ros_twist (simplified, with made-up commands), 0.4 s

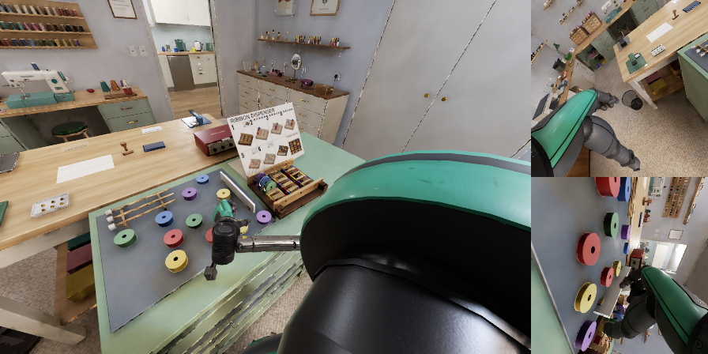R 414 -299 77, 9 -80 -60, 99 12 -1, 46, tips 15 5 125, 15 89 125, 6 44 74, -10 40 66, -21 39 59. L 396 451 455, 0 0 -100, -100 0 0, 96, tips 15 12 123, 21 -106 124, 4 -106 125, -13 -107 122, -28 -104 102. Base. Head -48 37. Camera 102 -64 563, 50 -59 -63, -74 -67 4

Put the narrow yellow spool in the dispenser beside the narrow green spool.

right_twist: {linear: {x: -0.001, y: 0.003, z: -0.010}, angular: {x: 0.00, y: 0.00, z: 0.00}}
right_gripper: {position: 0.046}
right_thumb: {thumb_x: 0.000, thumb_y: 0.000, thumb_z: 0.000}
right_index: {index_x: 0.000, index_y: 0.000, index_z: 0.000}
right_middle: {middle_x: 0.000, middle_y: 0.000, middle_z: 0.000}
right_ring: {ring_x: 0.000, ring_y: 0.000, ring_z: 0.000}
right_little: {little_x: 0.000, little_y: 0.000, little_z: 0.000}
left_twist: {linear: {x: 0.000, y: 0.000, z: 0.000}, angular: {x: 0.00, y: 0.00, z: 0.00}}
left_gripper: {position: 0.096}
left_thumb: {thumb_x: 0.000, thumb_y: 0.000, thumb_z: 0.000}
left_index: {index_x: 0.000, index_y: 0.000, index_z: 0.000}
left_middle: {middle_x: 0.000, middle_y: 0.000, middle_z: 0.000}
left_ring: {ring_x: 0.000, ring_y: 0.000, ring_z: 0.000}
left_little: {little_x: 0.000, little_y: 0.000, little_z: 0.000}
cmd_vel: {linear: {x: 0.000, y: 0.000}, angular: {z: 0.000}}
head: {pan: 0.00, tilt: 0.00}
